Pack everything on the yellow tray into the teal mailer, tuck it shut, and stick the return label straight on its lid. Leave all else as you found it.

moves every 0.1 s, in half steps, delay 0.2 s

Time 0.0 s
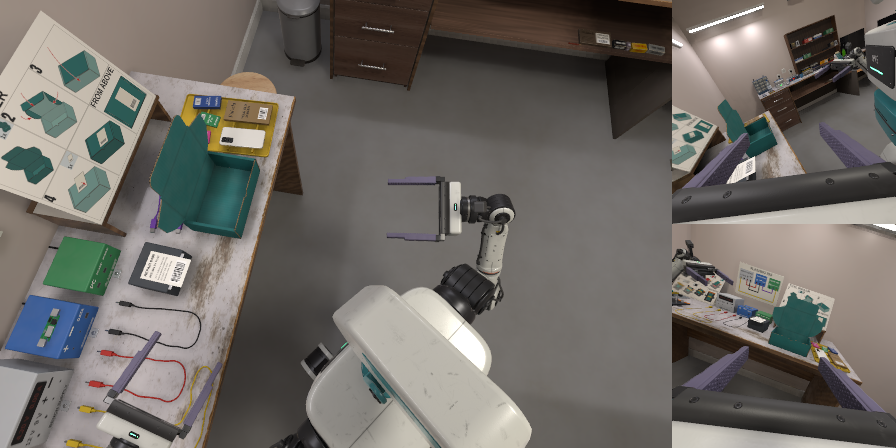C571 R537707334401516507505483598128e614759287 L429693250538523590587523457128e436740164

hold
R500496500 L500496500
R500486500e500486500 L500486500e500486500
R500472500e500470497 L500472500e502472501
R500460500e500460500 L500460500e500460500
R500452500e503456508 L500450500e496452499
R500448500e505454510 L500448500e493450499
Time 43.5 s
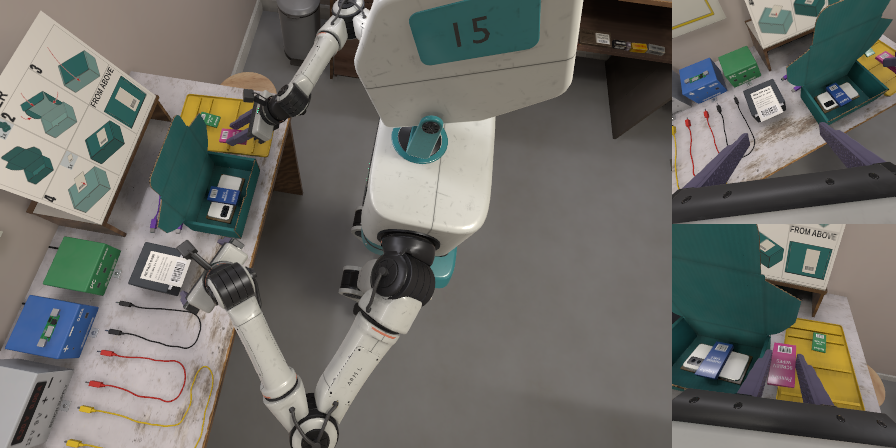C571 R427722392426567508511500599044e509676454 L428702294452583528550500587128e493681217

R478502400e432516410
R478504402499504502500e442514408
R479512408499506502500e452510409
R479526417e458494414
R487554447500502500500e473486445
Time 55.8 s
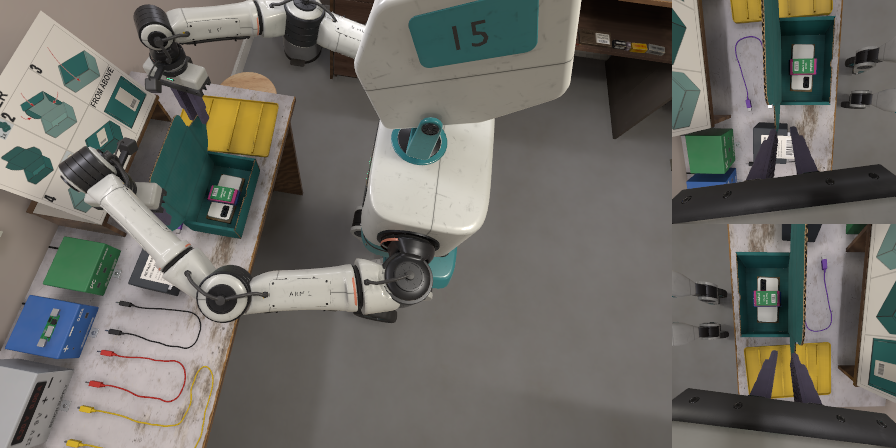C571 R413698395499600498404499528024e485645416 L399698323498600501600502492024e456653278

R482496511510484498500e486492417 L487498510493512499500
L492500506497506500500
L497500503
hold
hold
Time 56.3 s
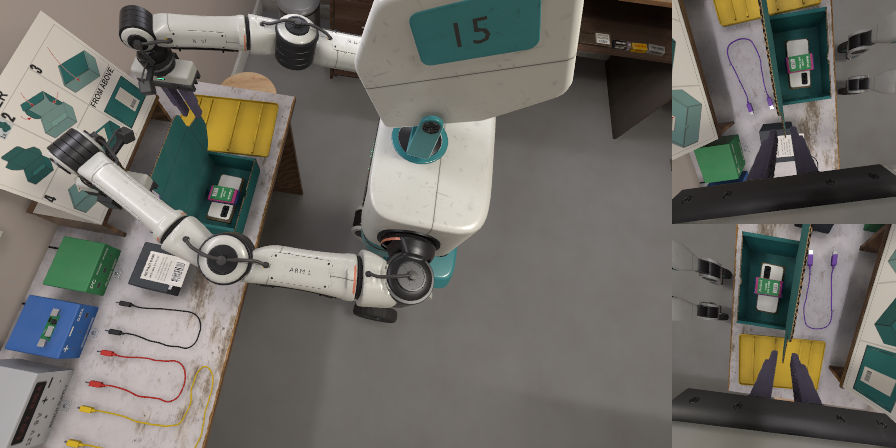C571 R409697397500600503401500517024e482644403 L396697326500600497598500482024e457649288

hold
R497520500 L501520498
R496540502 L500540497
R497550500 L498550496500498500500
R499544502 L500544497
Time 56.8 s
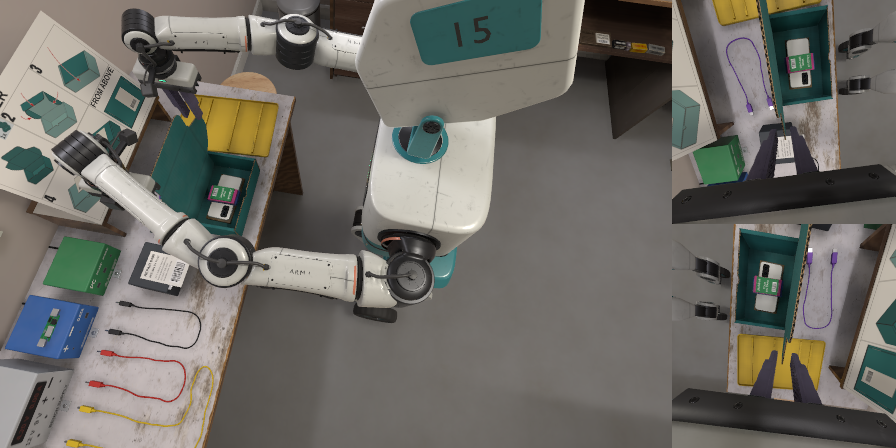C571 R409701397500600504402500517024e482646404 L396701325500600497598500483024e457652286

R499526502 L501526498
hold
R500500500500498500500 L500500500
R500500500500498500476 L500500500500500500476
R500500500
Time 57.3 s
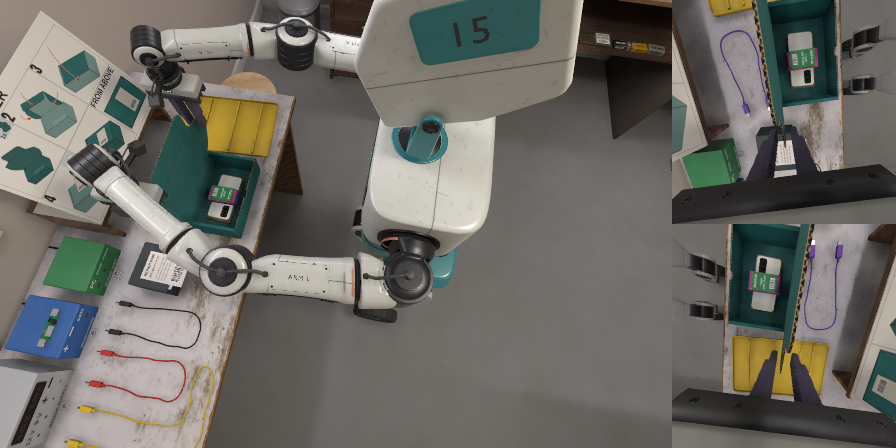C571 R409708398500600504401500517024e482649407 L396708325499600497599500483024e456655284

hold
hold
hold
hold
hold
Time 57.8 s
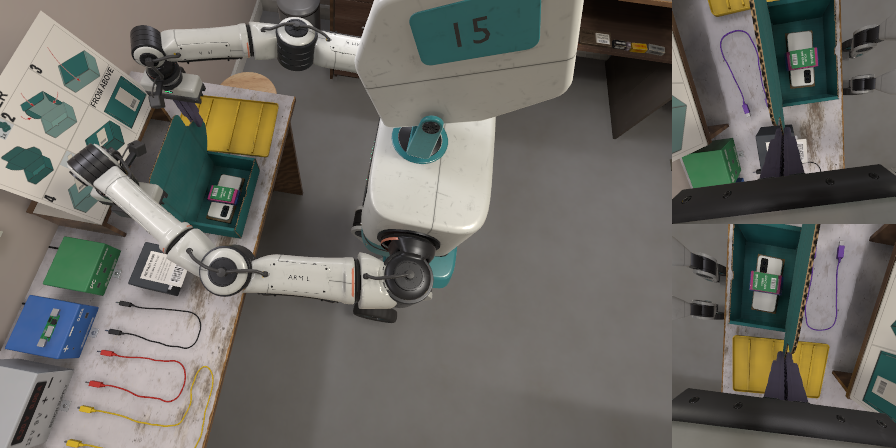C571 R409708398501600504401500516002e482649407 L396708325500600497599500484002e456655284

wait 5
R503498500499518502500 L507500501499484502500
R510500498500534503500 L514500499500468503500
R515500495500538503500 L517500499500462503500
R516500493499538502500 L517500501502462501500
R516500493499538502500 L517500501502462501500
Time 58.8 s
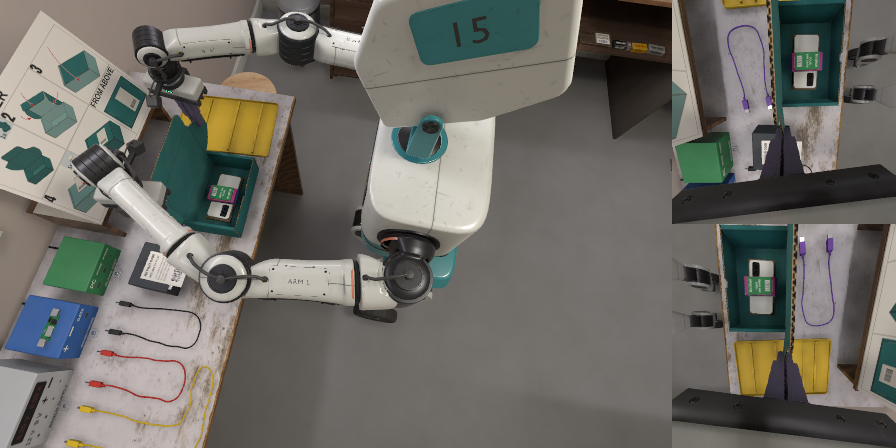C571 R410708397499600504407498536002e483649413 L399708325498600497600502503002e456657280

R516500490499538502500 L517500501502462501500
R516500490499538502500 L516500503502462501500
R515500489499538502500 L515500505502462501500
R512500489497538503500 L516500506502462501500
R512500489497538503500 L516502506502462501500e500498487
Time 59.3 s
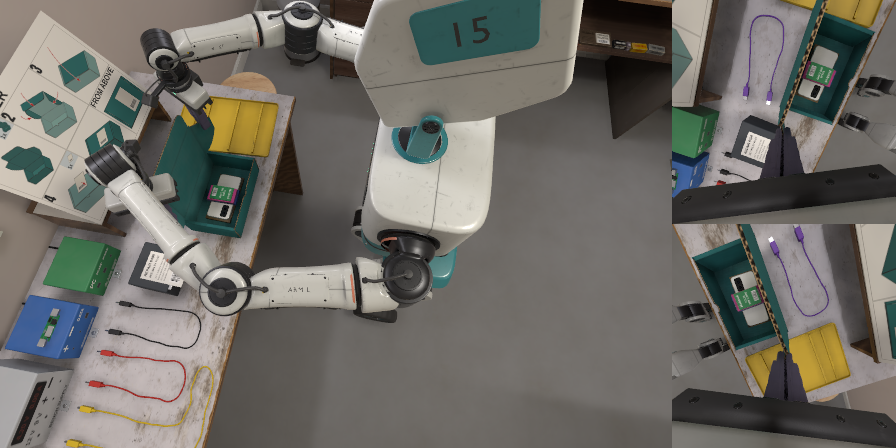C571 R415708395499600504425497566002e485650420 L403708325497600498593503538002e456659275

R510500488497538503500 L515502507502462501500
R509500487497538503500 L513500509502462501500
R509500487497538503500 L513502509502462501500
R509502487497538503500 L513502509503462503500
R507500485497538503500 L512502510503462503500e500496494
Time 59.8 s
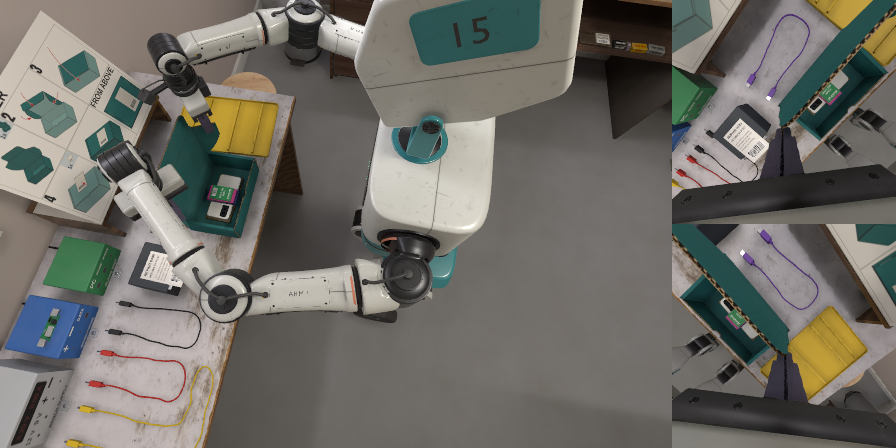C571 R417708392497600503454496589002e486650424 L407708327496600499573504568002e456660273

R507500485497538503500 L509500511504462501500e500490494
R506502484496536505500e503496508 L509502511503462503500
R506502484498536506500 L511502512505462504500
R507504485497536510500 L514504512505464507500
R510506485497534513500 L517506511507466511500
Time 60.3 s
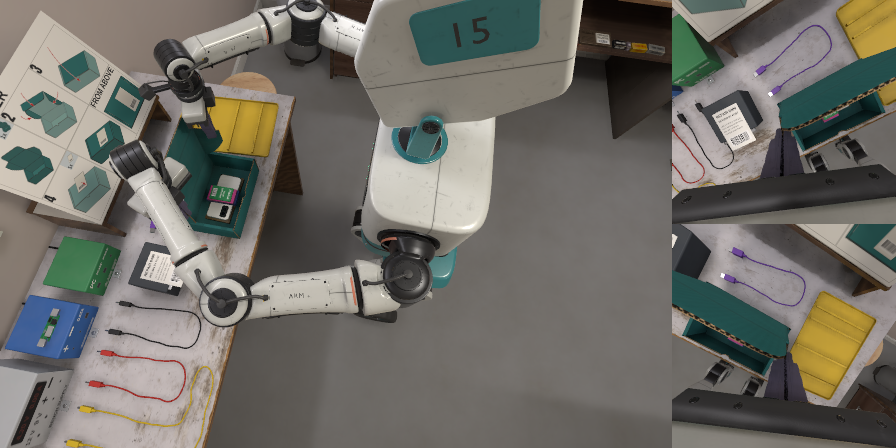C571 R419709388494600502488497599002e487650426 L410709330494600500544503590002e457659271

R513508485497532519500 L518508510508468515500
R515512486499530523500 L519512508510470519500
R518516489499524528500 L522516505510478525500
R522520490500516531500 L524520502509484529500
R524524494503508534500 L525522498507492532500
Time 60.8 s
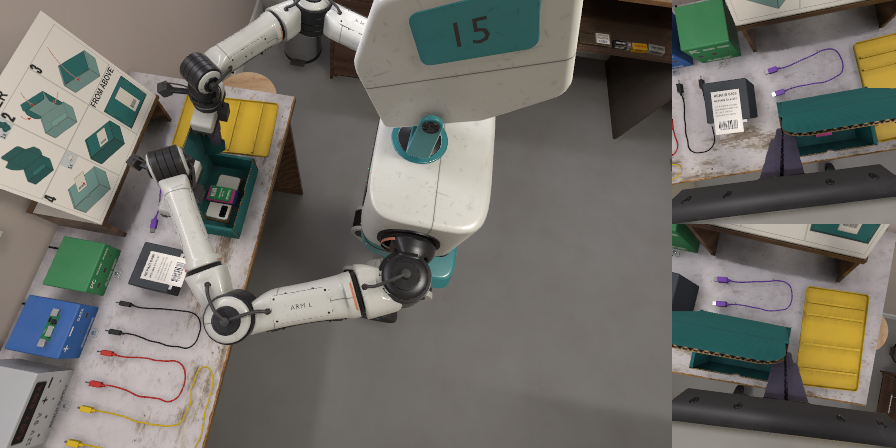C571 R423712384475597505517500599002e491651436 L415712333475597505517500599002e458664262

R525528495505502534500 L524526497505498534500
R524530497507500535500 L522528495505500534500
R521532497507500535500 L520530496505500534500
R518534497505500534500 L517530496505500534500
R515532497505500531500 L515528497505500531500
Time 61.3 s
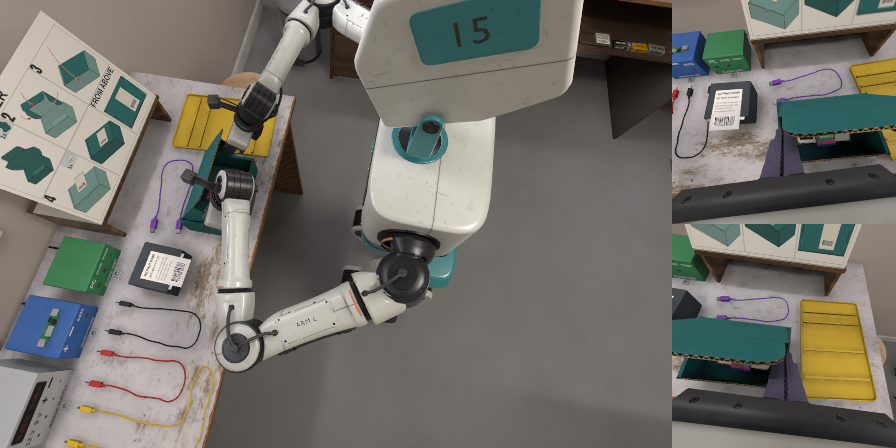C571 R429719383443582510520502598002e497656445 L421719332443582510514498599002e463672251

R510520498503500518500 L510518498503500518500
R504508498500500506500 L503504500
L499498502500500500500
hold
R500500500
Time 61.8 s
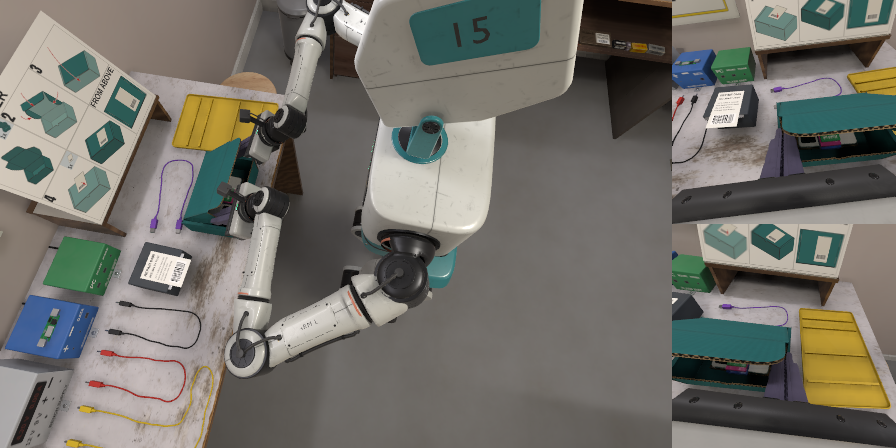C571 R431723383432572512519502598002e498660446 L423723332432572512514497599002e465677249

hold
hold
hold
L499496502
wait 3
R500502497502500501520
hold
hold
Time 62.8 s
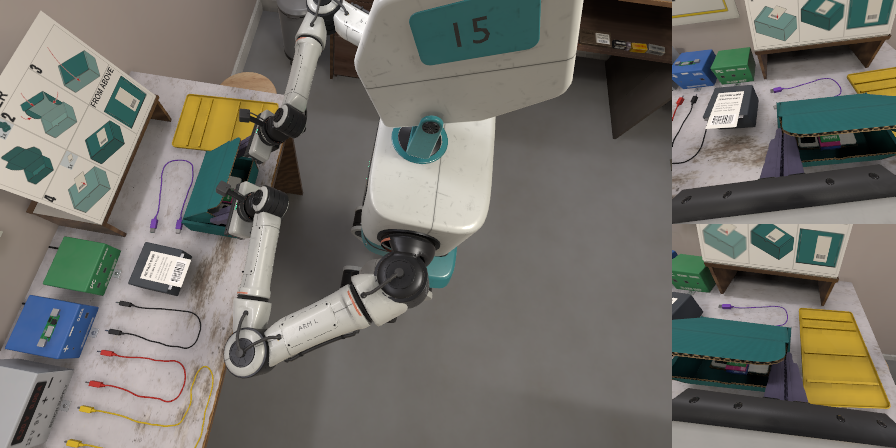C571 R431723383432572512519502598002e498660446 L423723332432572512514497599002e465677249

R500502500
hold
hold
R508488499
R525472498
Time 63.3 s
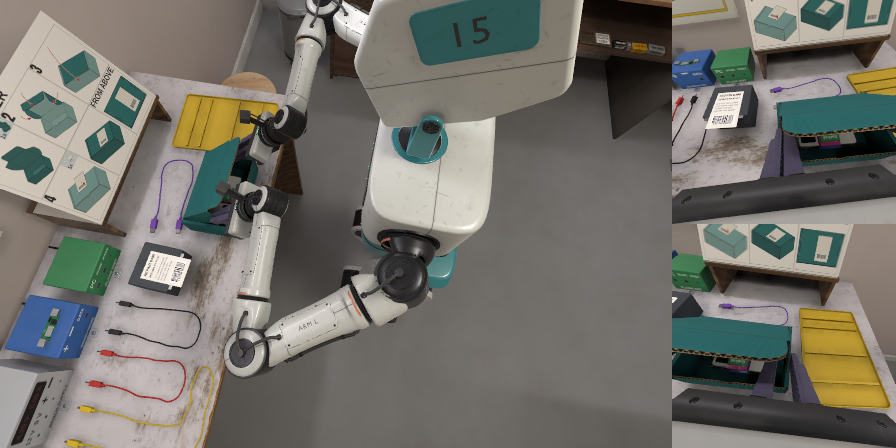C571 R431723382432572512519502598022e498661445 L423723332432572512515497599002e465676249

R535460496
R539458494
R530466508493500496500e522476527
R514482533478500489500
R502492549469500484500 L500500500
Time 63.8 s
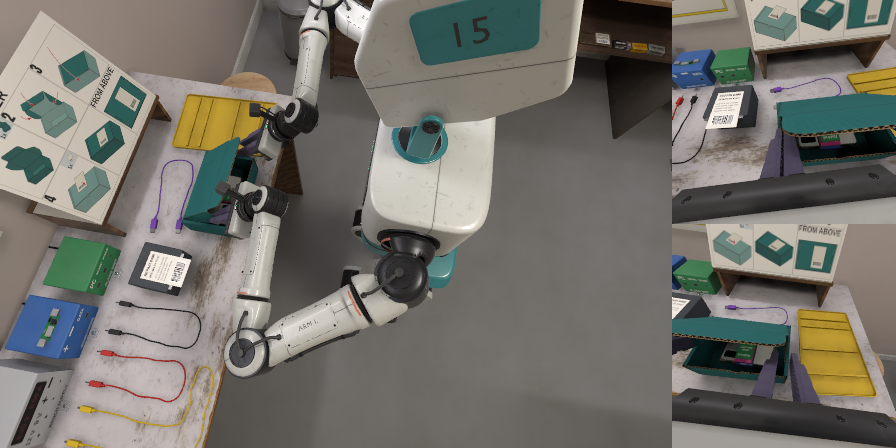C571 R440714382432573510519504598022e500656449 L423723332432572512515497599002e465676249

R497494550467498483500
R497492537468498486510
R500494518468498486500
R500496506466498484500
R500496500466498484500
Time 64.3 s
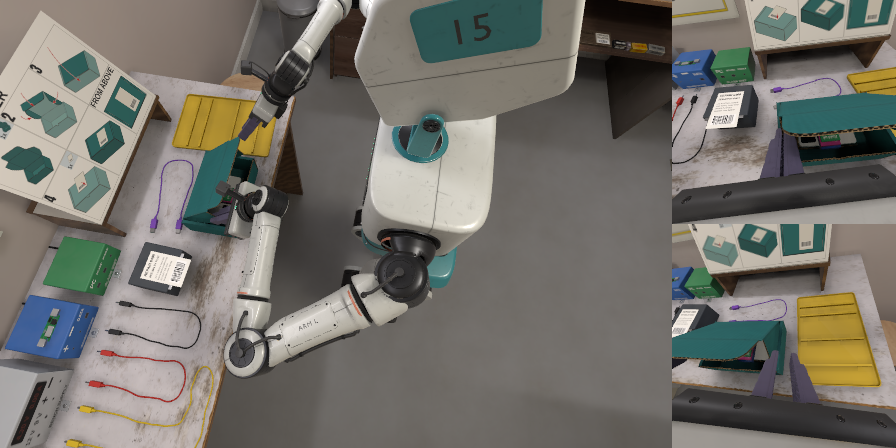C571 R440712392444582486520530593023e520657464 L423723332432572512515497599002e465676249

R503498497468498486500
R502498494468498486500
R502496494468498486500
R501496496467498483500
R501494496467498483500
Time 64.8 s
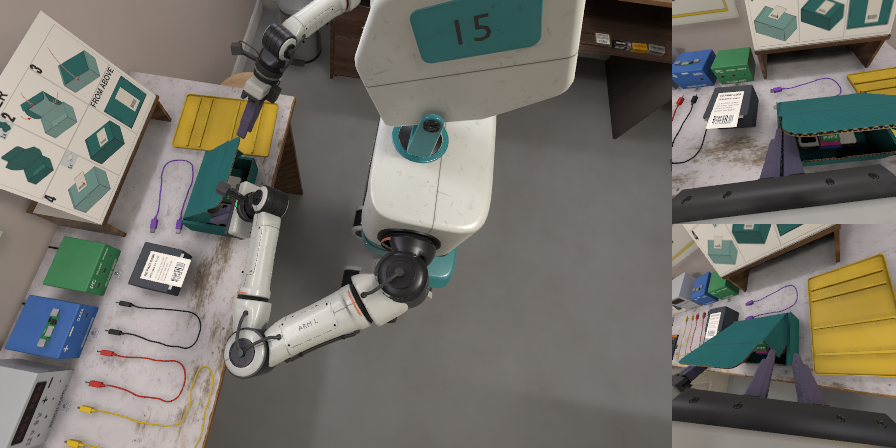C571 R440711391456580459525555580032e527660468 L423723332432572512515497599002e465676249

R502494494468498486500
R502494494468498486500
R502494494466498484500
R501492493466498484500
R501492493468498486500
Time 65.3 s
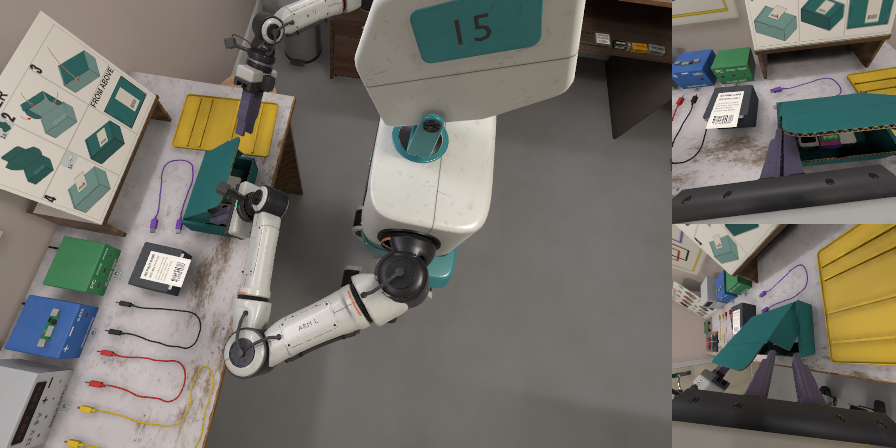C571 R441709390469569435534572560032e528665469 L423723332432572512515498599002e465676249

R502492494468498486500
R501490496466498484500
R500490494467498483500
R500490494469498484500
R502490494468498486500
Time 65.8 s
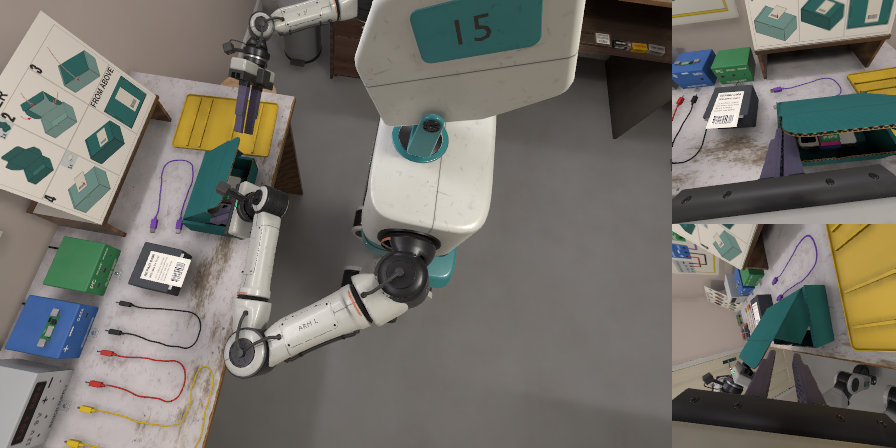C571 R441707389480549415545582536032e527672467 L423723332432572512514498599002e465676249

R501490496466500484500
R500490497466500484500
R498490496468498486500
R500490497468498486500
R501490496468498486500
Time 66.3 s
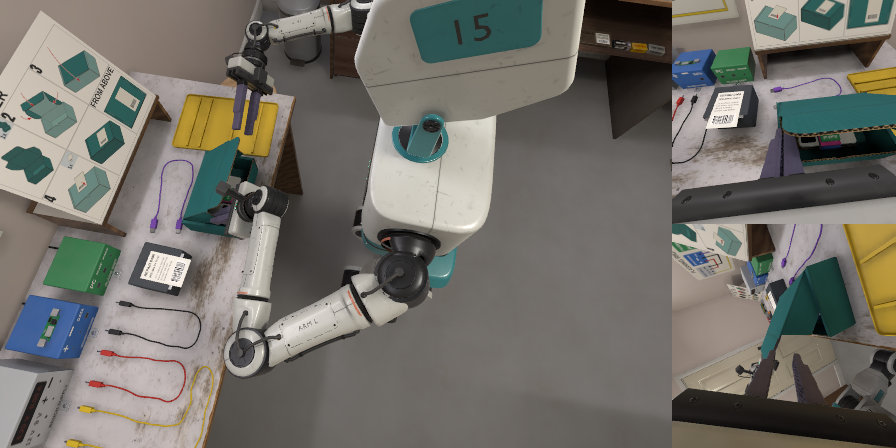C571 R441704388486523404557582511032e524680463 L423723332432572512514498599002e465676249

R500490497469498484500e486524485
R498488496467498483500
R496488483474498488500
R493490462487500494500
R491492445496500499500
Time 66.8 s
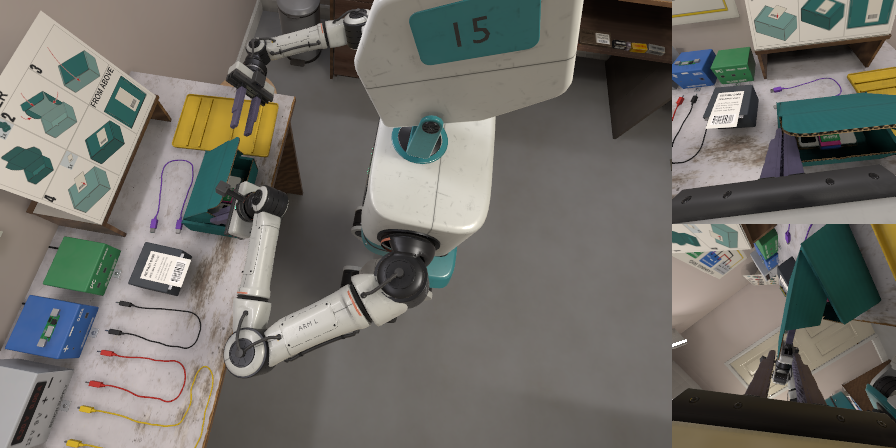C571 R441701386489496401568573490032e521687459 L423723332432572512514498599002e465676249

R494494437
R495498451
R498500477
hold
hold
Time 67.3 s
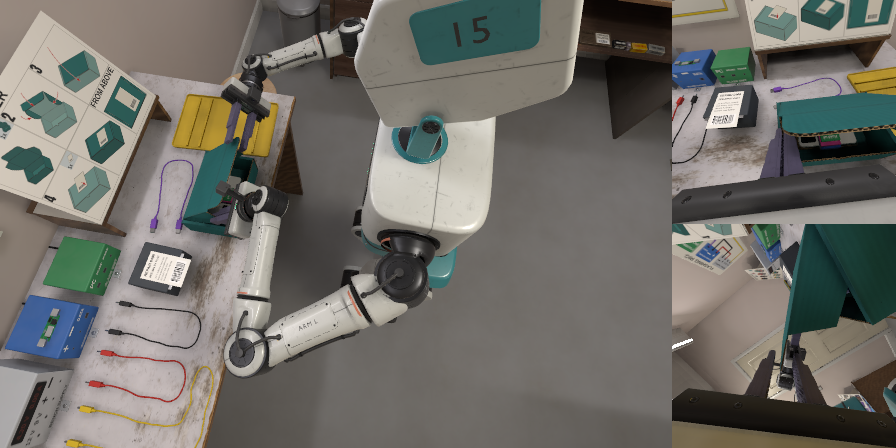C571 R439699373490494401568572488032e518690456 L423723332432572512515498599002e465676249

R499500502500500500468
hold
hold
hold
hold
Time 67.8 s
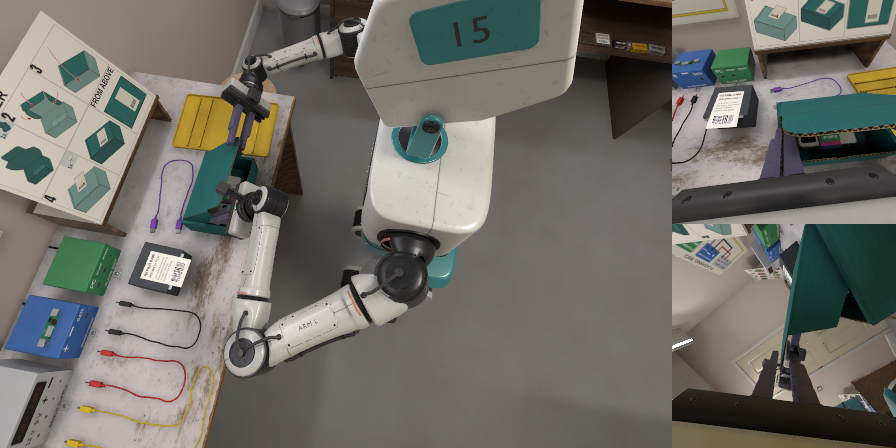C571 R439699373489494401568572488003e518689456 L423723332432572512515498599002e465676249

hold
hold
hold
L500498500500500500520
hold
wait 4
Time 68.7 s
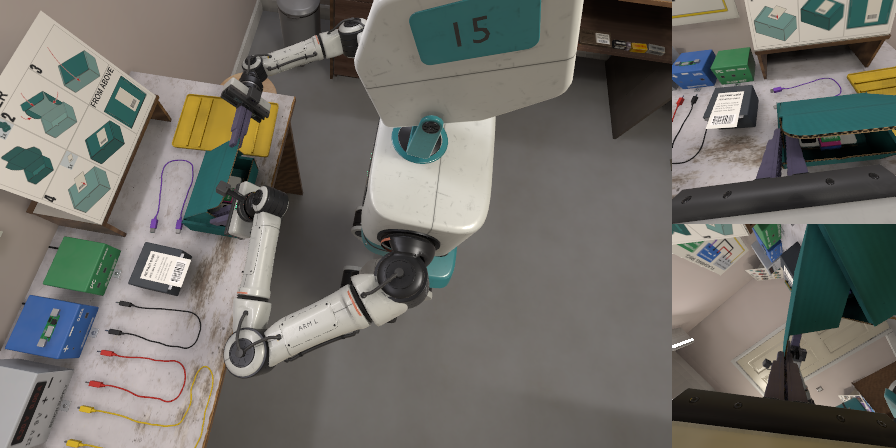C571 R439699373489494401568572488002e518690456 L423722332432572512515498599022e465676249

L510492498
L526474494
L538462493
L541458493
R504504498502500507500 L521466473498498496500
